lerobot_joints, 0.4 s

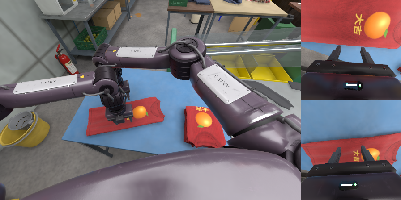R joints 90 -6 -104 58 -78 7 -24, 522 56 80, 1 0 -100, -1 -100 0, 62. L joints 86 27 -97 112 -83 -7 173, 381 58 79, 0 1 -100, -2 -100 -1, 62. Torso joints 723. Base. Camera 122 -25 622, 54 -12 -83, -22 -98 -1
{"right_j1.pos": 90.1, "right_j2.pos": -6.0, "right_j3.pos": -104.1, "right_j4.pos": 58.1, "right_j5.pos": -78.0, "right_j6.pos": 7.1, "right_j7.pos": -24.5, "right_grip.pos": 56, "left_j1.pos": 85.7, "left_j2.pos": 27.4, "left_j3.pos": -97.2, "left_j4.pos": 111.9, "left_j5.pos": -82.8, "left_j6.pos": -7.2, "left_j7.pos": 173.3, "left_grip.pos": 56, "t1.pos": 723.1, "forward.pos": 0.0, "left.pos": 0.0, "turn_left.pos": 0.0}

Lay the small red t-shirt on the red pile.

{"right_j1.pos": 90.1, "right_j2.pos": -5.8, "right_j3.pos": -104.0, "right_j4.pos": 58.4, "right_j5.pos": -77.9, "right_j6.pos": 7.0, "right_j7.pos": -24.4, "right_grip.pos": 56, "left_j1.pos": 85.7, "left_j2.pos": 27.2, "left_j3.pos": -97.2, "left_j4.pos": 111.8, "left_j5.pos": -82.9, "left_j6.pos": -7.1, "left_j7.pos": 173.4, "left_grip.pos": 56, "t1.pos": 723.0, "forward.pos": -1.5, "left.pos": -3.5, "turn_left.pos": 0.1}
